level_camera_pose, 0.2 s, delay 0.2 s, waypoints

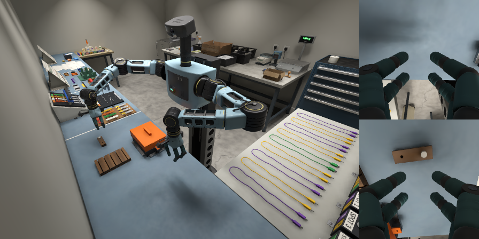R -543 639 867, 1 100 0, -51 1 86, 36, tips 18 -26 131, 19 26 131, -19 26 131, -19 -26 131. L -39 600 555, 0 100 0, -62 0 78, 30, tips 19 23 132, 19 -23 131, -19 -23 131, -19 23 132. Base. Camera 768, -2 57 82, 100 3 0
R364660467501600500449501586036t500500500i500500500m500500500r500500500 L490650389500600500438500578030t500500500i500500500m500500500r500500500 B500500500

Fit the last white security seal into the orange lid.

R360676468500600500438500579036t500499500i500501500 L490650389500600501437499578030t500500499i500499500m500499500
